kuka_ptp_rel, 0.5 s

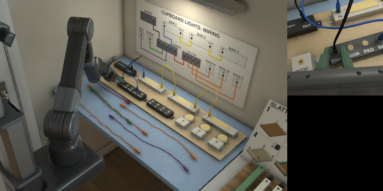R joints -35 60 92 -99 33 139, 648 274 58, 70 -17 -70, -24 -97 0, 24. Torso joints 503. Camera -469 -954 1233, 57 54 -61, 69 -72 1

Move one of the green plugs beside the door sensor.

PTP_REL {A1 -5.77, A2 -5.52, A3 3.91, A4 14.83, A5 1.43, A6 -7.48}
